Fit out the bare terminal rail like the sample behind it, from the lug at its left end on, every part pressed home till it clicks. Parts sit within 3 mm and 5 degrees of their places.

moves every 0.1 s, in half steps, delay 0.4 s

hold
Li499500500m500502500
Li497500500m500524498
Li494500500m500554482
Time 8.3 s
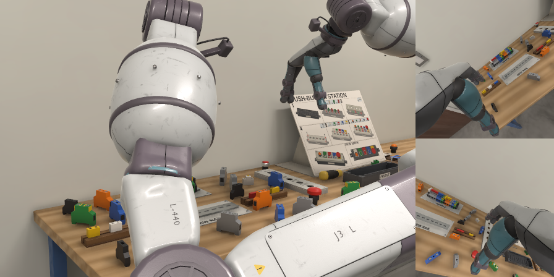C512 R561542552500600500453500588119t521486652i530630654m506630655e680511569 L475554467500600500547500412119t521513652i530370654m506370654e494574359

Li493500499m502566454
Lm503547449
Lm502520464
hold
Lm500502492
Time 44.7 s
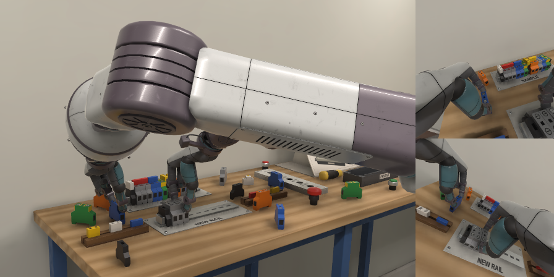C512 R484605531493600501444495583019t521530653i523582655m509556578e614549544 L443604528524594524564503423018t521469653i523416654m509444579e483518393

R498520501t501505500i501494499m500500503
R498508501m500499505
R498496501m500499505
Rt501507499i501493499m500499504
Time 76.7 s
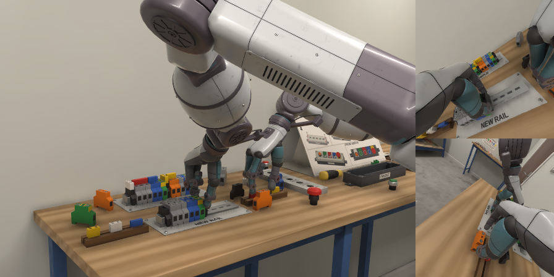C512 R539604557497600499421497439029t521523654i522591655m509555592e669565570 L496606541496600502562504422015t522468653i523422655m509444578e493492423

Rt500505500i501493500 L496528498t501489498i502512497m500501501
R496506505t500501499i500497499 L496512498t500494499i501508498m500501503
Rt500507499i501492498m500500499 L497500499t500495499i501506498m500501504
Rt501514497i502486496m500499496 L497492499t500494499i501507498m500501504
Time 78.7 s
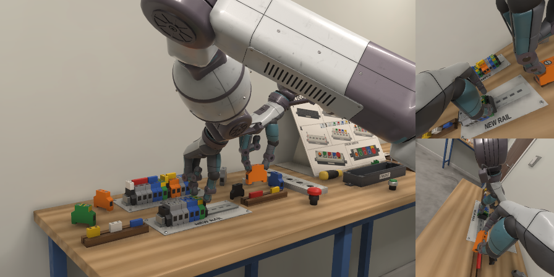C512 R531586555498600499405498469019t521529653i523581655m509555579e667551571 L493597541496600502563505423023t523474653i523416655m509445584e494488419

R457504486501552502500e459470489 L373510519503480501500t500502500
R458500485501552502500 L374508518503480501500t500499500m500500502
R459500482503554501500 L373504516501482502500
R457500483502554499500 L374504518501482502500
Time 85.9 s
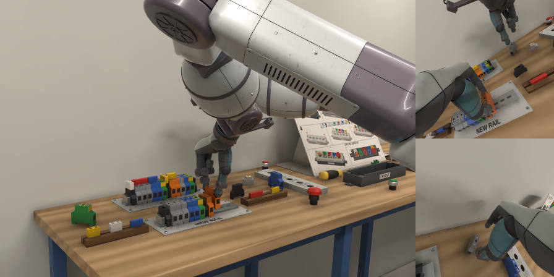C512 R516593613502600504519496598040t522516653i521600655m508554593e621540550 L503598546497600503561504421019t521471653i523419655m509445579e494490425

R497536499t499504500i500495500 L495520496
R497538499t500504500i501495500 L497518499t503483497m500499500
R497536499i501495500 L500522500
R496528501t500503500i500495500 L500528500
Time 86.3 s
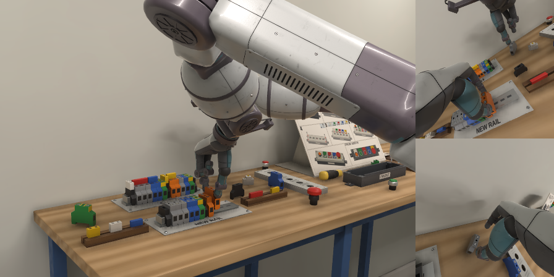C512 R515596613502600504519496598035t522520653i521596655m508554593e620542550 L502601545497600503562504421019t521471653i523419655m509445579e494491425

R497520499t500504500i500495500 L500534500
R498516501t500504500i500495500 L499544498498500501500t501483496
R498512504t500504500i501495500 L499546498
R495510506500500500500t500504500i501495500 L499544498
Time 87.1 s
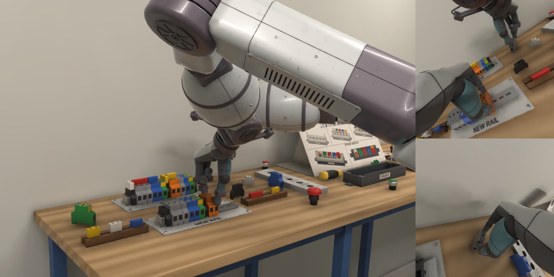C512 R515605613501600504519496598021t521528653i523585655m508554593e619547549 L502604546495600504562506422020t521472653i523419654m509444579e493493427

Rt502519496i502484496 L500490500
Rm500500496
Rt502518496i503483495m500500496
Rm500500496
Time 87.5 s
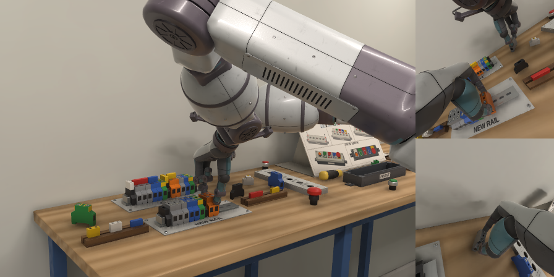C512 R515605614502600504519496598019t521529653i523583655m508554591e619547549 L502604545496600502562504422020t521471653i523419654m509444579e494492426

Rm500500496 Lt501487498i502513497
L502500499t500496499i500504499
Rm500500496 L502504499t500500499i500499500
Lt500501500
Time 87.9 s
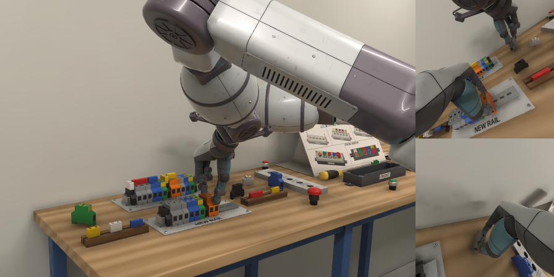C512 R515605614502600504519496598018t521530653i523582655m508554586e619547549 L502603545496600502562504421020t522471653i523419654m509444579e494492426

Rm500500497 L500496500
Rm500501498 L500476500t500501500i500499500
L494454499500498500500t500503500i499498500
Rm500502498 L468438488500492500500t500506500i499491500m500501504
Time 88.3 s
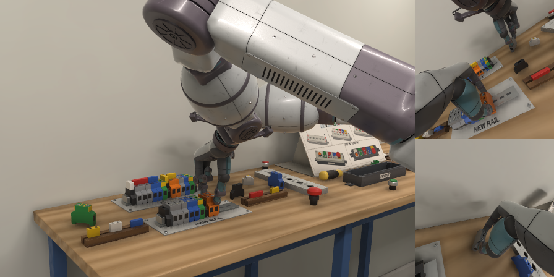C512 R515605613502600504519496598018t521530653i524582655m508554582e619547549 L502604545496600502562504421022t521473653i523417655m509444579e493492426

L435436479500482500500t500509500i499488500m500502508
L405462471500474500500t500510500i499487500m500502509
R497496499 L387492466499470498500t500506500m500500508
R498478501e503480501 L379508464499468498500t500502500m500500506
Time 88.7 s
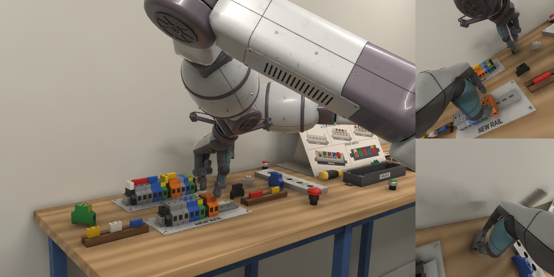C512 R515605614501600504519496598018t521530653i524582655m508555579e619547549 L499595545495600502564505423027t521476653i522413655m509444580e495489422

R499454498500498500500 L378506467500468500500
R500424483500494500500 L379504464501468502500t500499500m500500502
R499408460500486500500 L380504463501468502500
R495430426500474500500e547460531 L380506463501468502500
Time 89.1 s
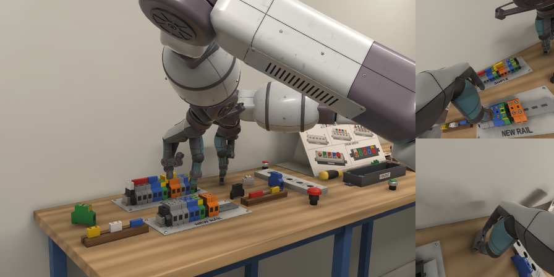C512 R514604613501600504519496598019t521530653i524582655m508556578e619546549 L476591538497600501578504438041t521485653i521401655m509446590e493490414

R491468395499462498500e554474533 L381506465501468502500
R490494379499456498500e550492531 L383506466499470503500
R489498377497456499500e541502525 L386504469499470503500
R490502376497456499500e532502519 L411506473498476501500
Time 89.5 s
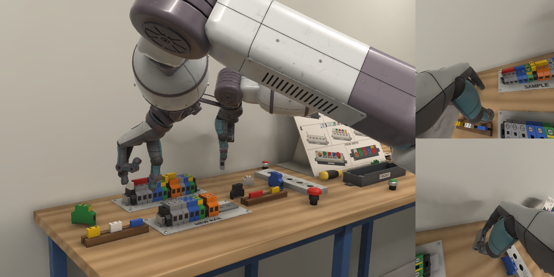C512 R514587605501600505508495600019t521530653i524582655m508556578e626537553 L450591530497600502591504458040t521484653i521401655m509446592e491494411

R490500376497454499500e523498513 L440502483501484502500
R491502378497454499500e513502508 L470500491499492503500
R491510380496458498500e508510504
R488532401497466499500e498524501
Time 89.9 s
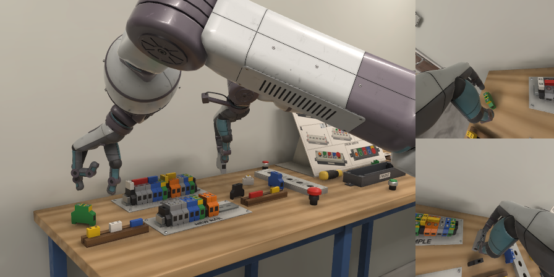C512 R512587579500600505476495597019t521530653i524582655m508556578e635536559 L427593523497600501598503478040t521484653i521401655m509446592e489498413

R486552427497474499500e494530499
R488562457497486499500e493532497
R492552481t503518496e496528498
R497528495
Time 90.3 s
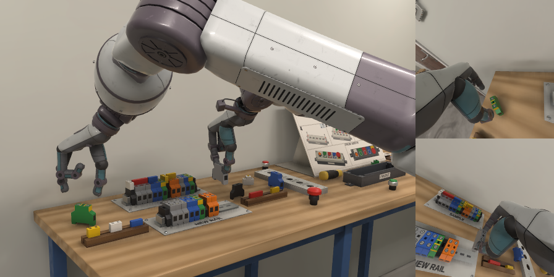C512 R510589554499600505448495585019t521530653i524582655m508556578e636538560 L423592521496600500598504482040t521484653i521401655m509446592e489498414

R501510497
hold
R500500500
R498502501498498501500 L500502500t500498500i500502500
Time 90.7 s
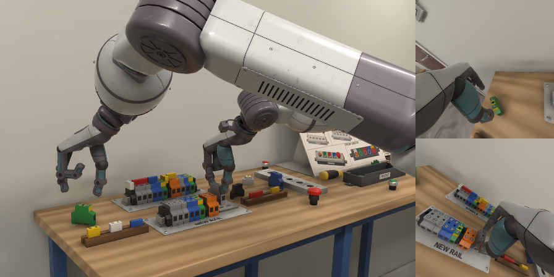C512 R508600549499600504443496582019t522530653i524582655m508556578e635543559 L423593522496600500598504482040t521484653i521401655m509446592e489498414

R496510498 L499514503t500495500i500505500
R494518495497500502500 L501526504502500499500
R494520495 L499536506t500495500i500505500
R496520498 L501540504t500496500i501506500
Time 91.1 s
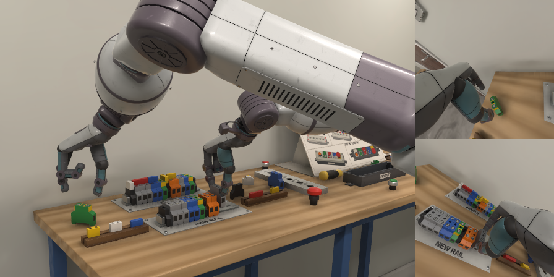C512 R508600548498600503443496582019t522530653i524582655m508556578e635543560 L423593522496600500598504482040t521484653i521401655m509446592e489498414

R500524500501500502500 L501536504i501506500
R500530500 L502530503t500497500i501506500
R500536500e503514501 L501520502t500497500i500506500
R499546498t501518496e499516498 L499514503t500496500i500506500
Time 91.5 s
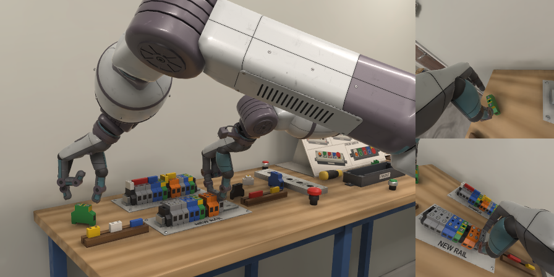C512 R507604548498600502443497582019t522530653i523582655m508556578e635546559 L423600523496600501598504482031t521478653i522407655m509446592e488501416

R500548500 Lt500496500i500506500
R498546501 Lt500496500i500501500
R498532501 Lt500501500
R498516501 Lt500495499i501508498m500500499
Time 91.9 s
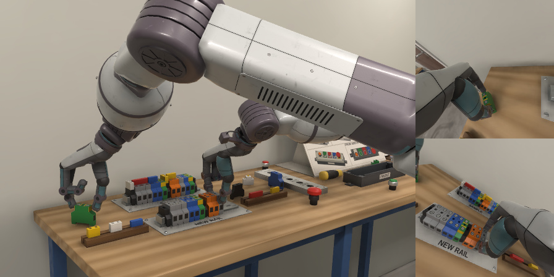C512 R507605547495600503443495582019t521530653i523583654m508556578e635548559 L424603523496600501598504482024t521474653i522415655m509446592e488503418

R498504501 L495508503t501488498i502515497m500500496
R498494501 L497504502t502482496i503518495
R498492501 Lm500500496
Lt502481496i503516495m500500496
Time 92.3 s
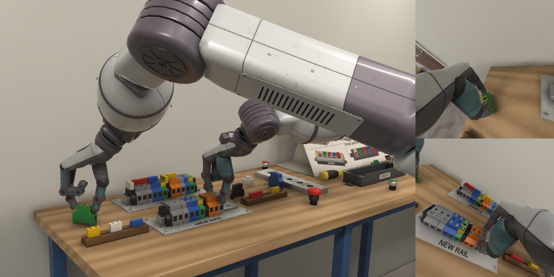C512 R507605547496600503443495582019t521531653i523583654m508556578e635548559 L424604523496600501598504482021t521473653i523417655m509446592e488503418

Lm500500496
Lm500500496
R500496500t501514497i501487497
R500500500t500505499i500496499 Lm500500496
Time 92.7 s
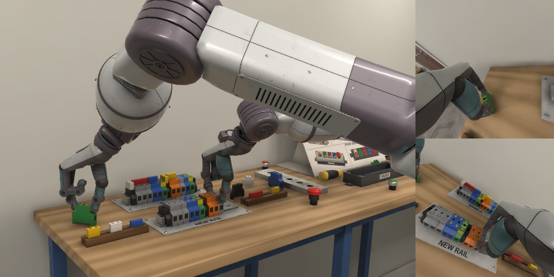C512 R507605548497600502443496582019t521530653i523582654m508556578e635547559 L424604523496600501598504482019t521472653i524420654m509446587e488503418

R500502500t500499500i501500500
Ri500501500
R500496500t500499500e497490499 Lm500499498
R500478500i500501500e497480499
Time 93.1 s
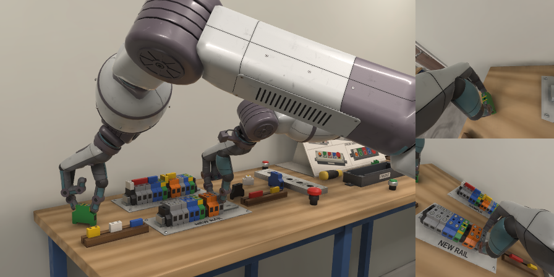C512 R507605547497600503443496582019t521530653i523583654m508556578e635547559 L424604523496600501598504482019t521472653i524420654m509446582e488503418

R502456503t500497500i500502500e501474502
R518436519t500494500i499507500m500499504e520466511
R534432540499502498500t501491500i499510500m500498509e537460518
R556456564499504498500t501490500i499512500m500498509
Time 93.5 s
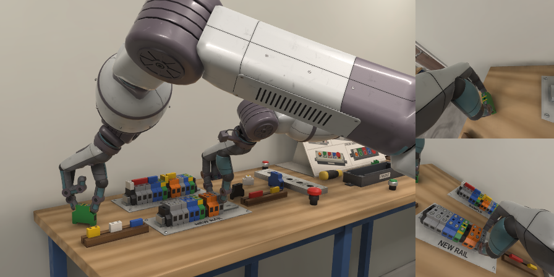C512 R507603548497600503443496582022t521528653i523585655m508556578e635545559 L424604523496600501598504482019t521472653i524420654m509445579e488503418

R571488582500504500500t500494500m500499509
R580506593500506500500m500500506e588506537
R580508593501506497500e586500531
R578506590501506497500e583500526
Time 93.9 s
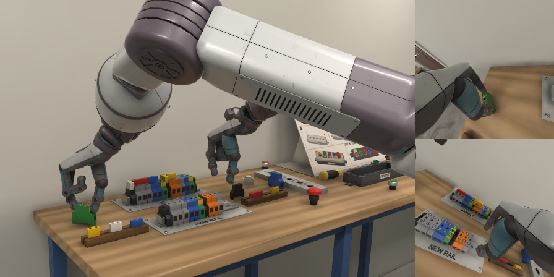C512 R513590555497600503444496583035t522519653i522595655m508554586e643539563 L424604523497600501598504482019t521472653i524420654m509445579e488503418

R578508590m500500501e583504523
R579510591500506500500e581506520
R579508591500506500500e581504515
R576506586501506497500e576504511
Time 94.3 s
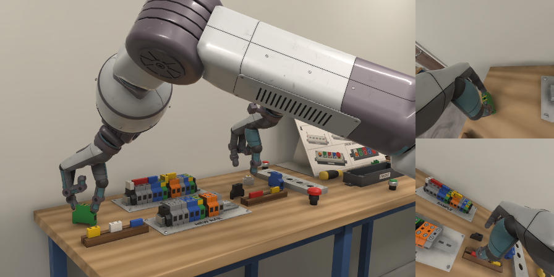C512 R531591575498600503447496585040t521516653i522599655m508554592e661540570 L424604523496600501598504482019t521472653i524419654m509445579e488503418

R570504581501506497500e566504508 Lt503482497
R556506564e549504505
R538502545e536502502
R517502522500502500500e520500501
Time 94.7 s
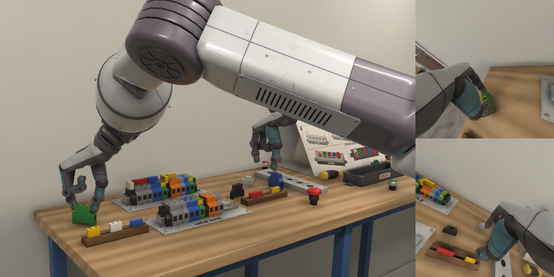C512 R548593594499600503450496587040t521516653i522599655m508554593e678541573 L424604524496600501598504482019t521472653i524419654m509445579e488503418

hold
hold
hold
R497514499502500499500t500502500i499498500
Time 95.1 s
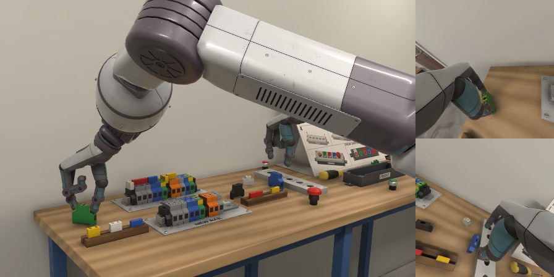C512 R557594604499600503452497588040t521516653i522599655m508554593e687541574 L424604523496600501598504482019t522472653i524419654m509445579e488503418

R494530499t501505500i500495500
R493540500t500505500
R494538499t500504500i500495500
R496534498t500504500i500495500
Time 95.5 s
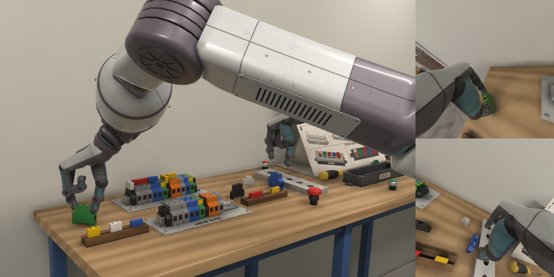C512 R557594604499600504453496588039t521517653i522599655m508554593e686542574 L424604523497600501598504482019t522472653i524419654m509445579e488503418

R496530498i500495500
R496522498t500504500i500495500 Lt504482496i502516496
R497514499t500504500i501495500e500500500
Rt500504500i501495500
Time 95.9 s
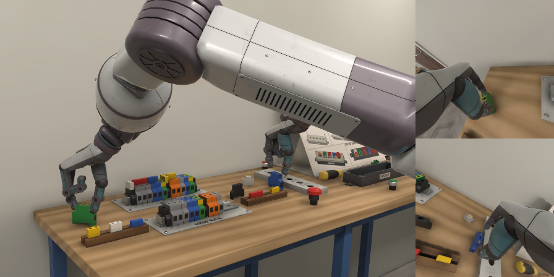C512 R556602604500600504453496588031t521522653i522593655m508554593e685546574 L424604523497600501598504482019t522472653i524419654m509445579e488503418

Rt500504500i501495500
Rt500504500i500495500
Rt500504500i500495500
Rt500502499i500497499
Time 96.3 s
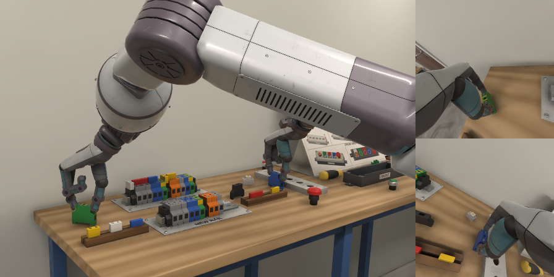C512 R555606604499600504453496588023t521526653i523587655m508554593e685547574 L424604523496600501598504482019t523471653i524419655m509445579e488503418

Rt500509498i501491498m500500497
R500496500t501516497i502485496m500499496
R500476500t501518496i502484496
R496450498t502518496i503483496m500500496
R487422485t502518496m500500496e487460499
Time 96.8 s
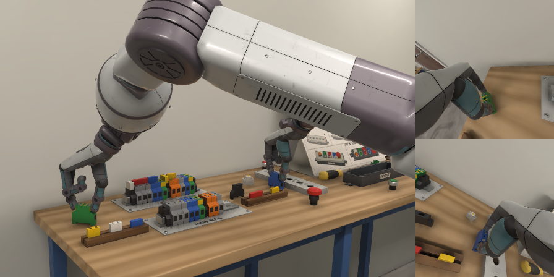C512 R555606604499600504453496588020t521528653i523583655m508554593e685547574 L424604523496600501598504482019t523471653i524419655m509445579e488503418

R472408466500498500500m500500496e476450497
R448430438500496500500m500500496e452460494
R427472414500494500500e433480490
R416496402499494498500i502483495m500500496e421494486
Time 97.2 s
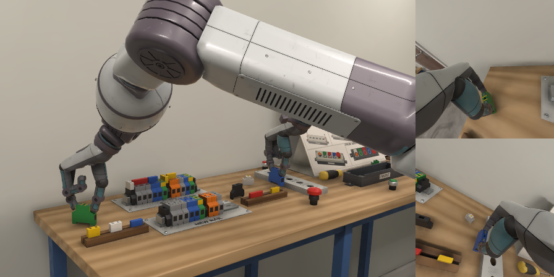C512 R555599603499600504453496588018t521530653i523583655m509554587e684543574 L424604523496600501598504482019t523471653i524419655m509445579e488503418

R416500402501494497500e415494483
R417502399500492500500m500501497e413496479 Lt501482496i502517495
R417500399500492500500e413498475
R418500401500494500500e412498470
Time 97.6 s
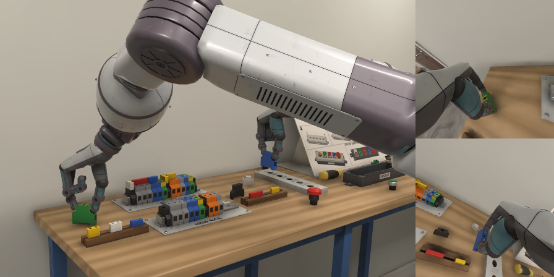C512 R543587589499600504450496586018t521530653i524582655m509554583e671537572 L424604523496600501598504482019t523471653i524419655m509445579e488502418

R421508406500494500500m500501499e415504468
R433530420500494500500e426514470
R447550440e444524475
R466558465499498503500e468530485
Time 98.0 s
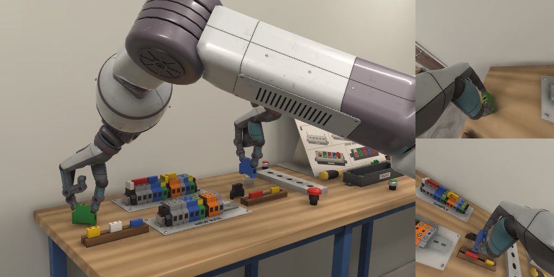C512 R525587567499600504445496584018t521530653i523582655m509555579e651536567 L424604523496600501598504482019t523471653i523419655m509445579e488503418

R483552485e483528492
R496532498
hold
R500500500
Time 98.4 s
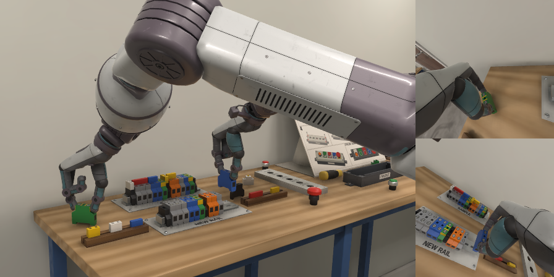C512 R512594551499600504443496582019t521530653i523582655m509555579e639541561 L424604523496600501598504482019t523471653i523419655m509445579e488503418

hold
hold
R496510498498500501500 Lt500483496
R492518496497500502500
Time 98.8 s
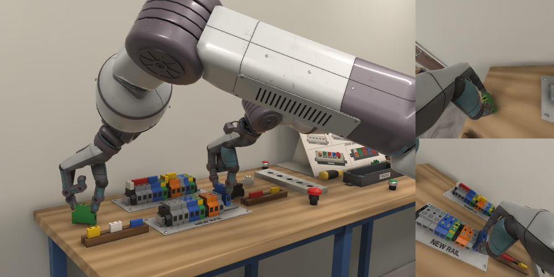C512 R510600550498600504443496582019t521530653i523582655m509555579e638543561 L424604523496600501598504482019t523471653i523419655m509445579e488503418

R492522496
R497520499
R500524500
R500530500
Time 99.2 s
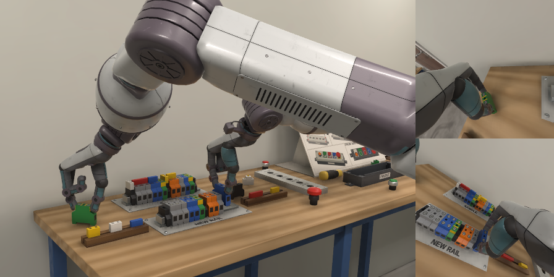C512 R510601550498600503443496582019t521530653i523582655m509555579e638545561 L424604523496600501598504482019t522471653i523419655m509445579e488503418

R500536500
R500546500e499518498
R500548500e496514498
R498546501
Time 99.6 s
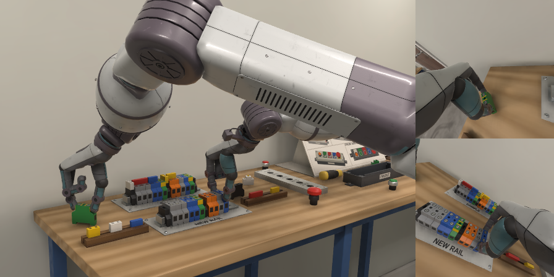C512 R509605550497600502443496582018t521530653i523582655m509555579e638547561 L424604523496600501598504482019t522471653i523419655m509445579e488503418

R498532501
R498516501
R498502501
R500492500
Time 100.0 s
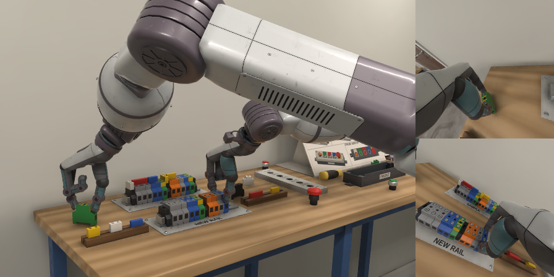C512 R509605549496600503443495582018t521530653i523583654m509555579e638547561 L424604523496600501598504482019t522471653i523419655m509445579e488503418

R500492500
hold
hold
R499498498t501513497i502487497
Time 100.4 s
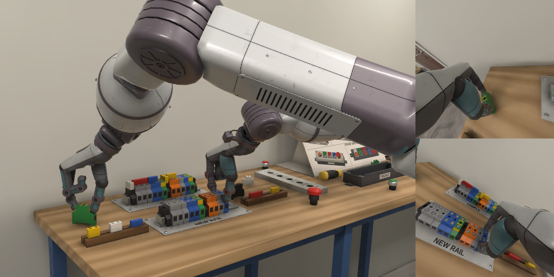C512 R509605549497600502443496582018t521530653i523583654m509555579e638547561 L424604523496600501598504482019t521471653i523419655m509445579e488503418

R499502498t500505499i500496499
Rt500499500i500501500
R500494500 L500500500
R500474500t500499500e504480502 L500480500
R502450503t500499500i500500499e504466502 L501452502
R522424514500506500500t501497500i500502500e515456507 L509416503500502500500
R544410528500512500500t501494500i499508500m500499505e532452515 L524398507500506500500
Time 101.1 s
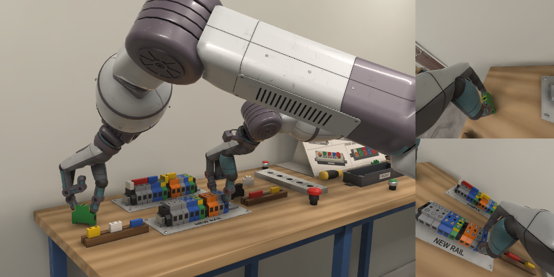C512 R509605549497600502443496582021t521529653i523585655m509555579e638547561 L424604523496600501598504482019t521471653i523419655m509445579e488503418

R570422549499518498500t501492500i499511500m500500507e552460523 L560418520500514500500
R586442565498522497500t500491500i499512500m500500507e567470527 L593452533500520500500
R594456574496526498500m500500508e574474527 L611482543498524501500
R596458573497526499500m500500507e579478526 L617496544498526501500
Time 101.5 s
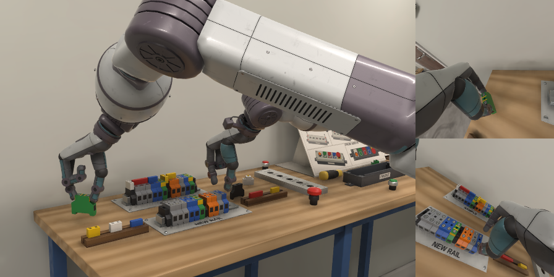C512 R512592551497600503445496583023t521527653i523586654m509555579e641538562 L425592524496600501598504481019t521471653i523419655m509445579e490497414

R596458573499526498500m500500505e575474521 L619502542500528500500
R597458572498526497500e572474516 L619500540499528498500
R593454569498526497500m500500501 L618496541501526497500
R590462567498524497500 L618500541501526497500
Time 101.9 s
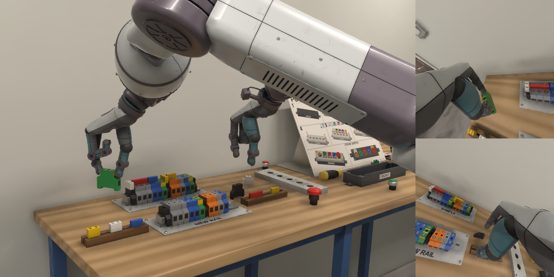C512 R530579565498600501460498592039t521517653i522598654m509555589e657532568 L445583531496600502594505466019t521471653i523419655m509445579e492491413

R569472552498520497500 L618502541499526498500
R546478536501514497500e531484503 L617500544500528500500
R521488517e517484500 L616500542502528499500
R508496504 L616502539501526497500e501512533
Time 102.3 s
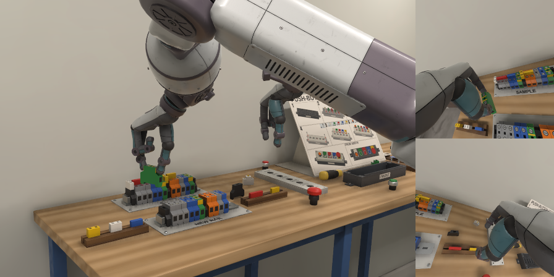C512 R551570580499600500478499597040t521516653i522599654m509555592e673529572 L470583540496600503585505448019t521471653i523419655m509445579e495486417

L614506539499526498500e499516537
L600522533499524498500e494526538
L565542521501518497500e482546527
L525564505501510497500e477552516
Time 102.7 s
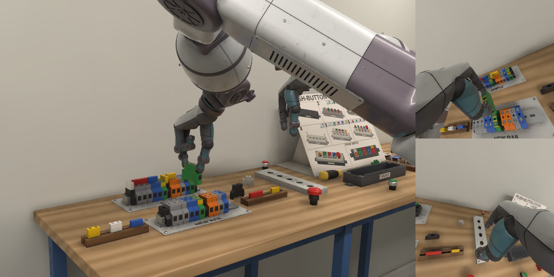C512 R559566587500600500486500599040t521516653i522599654m509555592e678526572 L496582549496600503573505432019t521471653i523419655m509445579e497484425

L497566495
L490552492
R500500500 L494528495
hold
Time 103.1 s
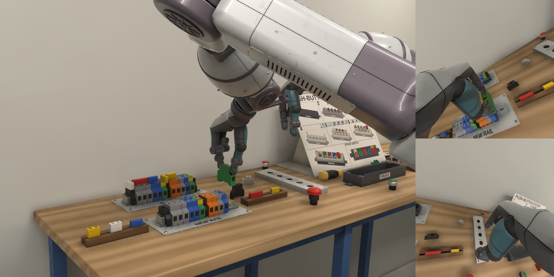C512 R560566587500600500486500599040t521516653i522599654m509555592e678526572 L514589555497600503562504421019t521471653i523419655m509445579e495492432

hold
hold
L495510496
L492520491t503482496
